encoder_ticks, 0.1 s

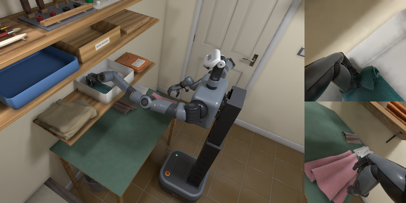R joints -31 84 -25 125 0 -19 63, 376 -322 111, 6 1 -100, 94 33 6, 50, tips 17 13 124, 27 80 125, 6 80 125, -16 80 121. L joints 73 16 -22 32 20 -43 21, 884 177 384, 35 -1 -94, -94 2 -35, 6, tips 10 -26 123, 23 -46 123, 6 -50 126, -13 -48 120. Torso joints 749. Base. Camera -8 998 1365, 29 -64 -71, -88 -47 7
1694,3001,1766,3474,2049,1834,2762,50,17,13,124,27,80,125,6,80,125,-16,80,121,2879,2228,1798,2409,2279,1554,2289,6,10,-26,123,23,-46,123,6,-50,126,-13,-48,120,749,0,0,2048

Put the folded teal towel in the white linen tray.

1695,3001,1765,3473,2049,1834,2762,50,17,13,124,26,80,125,6,80,125,-15,80,121,2882,2263,1691,2427,2357,1561,2332,0,20,-63,109,22,-29,114,6,-37,119,-13,-44,118,749,0,0,2048
